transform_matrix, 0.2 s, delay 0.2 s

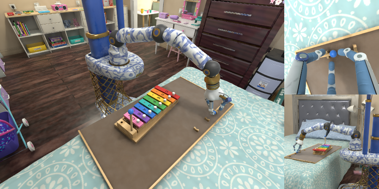R 783 53 57, 34 14 -93, -78 -51 -36, 38, tips 0 -27 147, 24 14 146, -23 13 147. Base. Camera 822 -617 597, -50 59 -64, 75 66 1
matrix: 0.526 -0.779 0.340 0.783 -0.848 -0.512 0.138 0.053 0.066 -0.361 -0.930 0.057; gripper: 0.038; thumb: 0.000 -0.027 0.147; index: 0.024 0.014 0.146; middle: -0.023 0.013 0.147
base: 0.000 0.000 0.000

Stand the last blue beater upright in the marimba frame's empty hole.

matrix: 0.527 -0.778 0.342 0.783 -0.847 -0.514 0.138 0.053 0.068 -0.362 -0.930 0.051; gripper: 0.036; thumb: 0.000 -0.025 0.147; index: 0.022 0.013 0.147; middle: -0.021 0.012 0.147
